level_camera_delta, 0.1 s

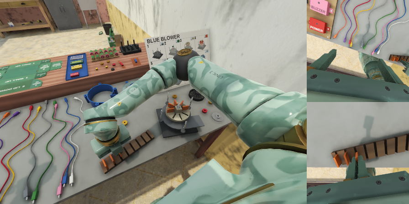R -135 465 174, 0 100 0, 80 0 60, 4. L -488 230 59, 0 100 0, 86 0 52, 110. Base. Head -31 47. Camera 522, 0 73 68, 100 0 0

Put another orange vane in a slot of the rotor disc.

R533476510501517499496 L500500500 B500500500 E500500
